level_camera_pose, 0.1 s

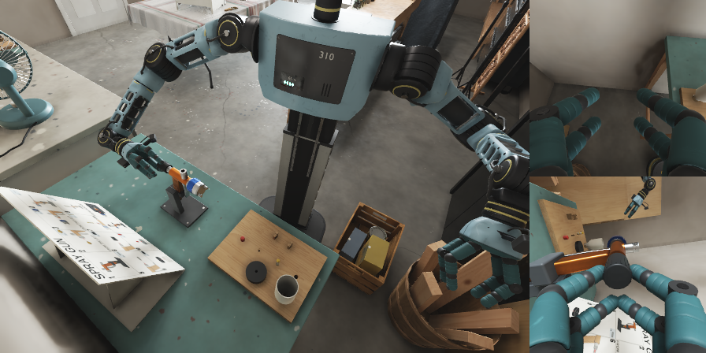R -300 562 508, 82 -1 -57, -8 -99 -9, 21, tips 18 -19 130, 19 19 131, -19 6 127, -19 -6 127. L 394 468 149, -35 71 -62, -87 0 49, 39, tips 19 28 131, 19 -27 131, -19 -27 131, -19 27 131. Base. Camera 1559, 3 75 66, 100 -4 0
R425640377582499443492401491021t500500500i500500500m500500500r500500500 L598617287465571438413500549039t500500500i500500500m500500500r500500500 B500500500

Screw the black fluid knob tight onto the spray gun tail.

R426643378582499443462425447006t500513495i500479492m500494496r500507497
